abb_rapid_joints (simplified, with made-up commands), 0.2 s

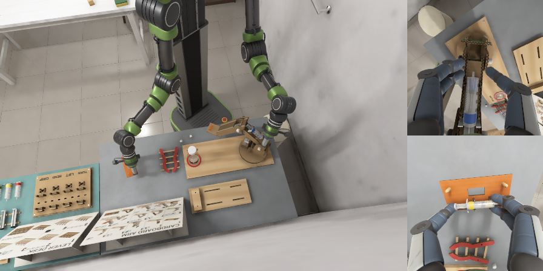R joints 74 1 88 26 -63 113, 224 -652 881, -14 -16 -98, -94 32 9, 62, tips 0 -43 145, 12 37 146, -12 36 146. L joints -25 25 81 25 -74 140, 595 -65 1027, 0 1 -100, 43 -90 -1, 37, tips 0 28 145, 12 -27 146, -12 -27 146. Torso joints 780. Base. Camera 721 -547 2096, -29 23 -93, 64 77 -1
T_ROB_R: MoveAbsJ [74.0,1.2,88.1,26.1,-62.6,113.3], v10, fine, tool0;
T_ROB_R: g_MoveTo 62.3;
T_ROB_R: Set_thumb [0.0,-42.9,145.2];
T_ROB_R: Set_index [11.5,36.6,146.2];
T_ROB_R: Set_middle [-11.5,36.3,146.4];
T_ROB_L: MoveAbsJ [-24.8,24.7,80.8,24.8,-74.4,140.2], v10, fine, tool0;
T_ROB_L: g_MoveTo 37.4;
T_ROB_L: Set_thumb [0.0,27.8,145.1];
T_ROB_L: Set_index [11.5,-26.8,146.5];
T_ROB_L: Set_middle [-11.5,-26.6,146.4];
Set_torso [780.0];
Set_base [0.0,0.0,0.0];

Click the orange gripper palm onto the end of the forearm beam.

T_ROB_R: MoveAbsJ [69.9,-0.4,93.1,23.5,-67.9,105.0], v150, fine, tool0;
T_ROB_R: g_MoveTo 47.4;
T_ROB_R: Set_thumb [0.0,-29.1,143.5];
T_ROB_R: Set_index [11.5,25.2,144.4];
T_ROB_R: Set_middle [-11.5,24.8,144.6];
T_ROB_L: MoveAbsJ [-24.9,24.7,80.9,24.7,-74.4,140.3], v10, fine, tool0;
T_ROB_L: g_MoveTo 37.6;
T_ROB_L: Set_thumb [0.0,27.9,145.0];
T_ROB_L: Set_index [11.5,-26.9,146.4];
T_ROB_L: Set_middle [-11.5,-26.8,146.3];
Set_base [0.1,0.1,0.0];
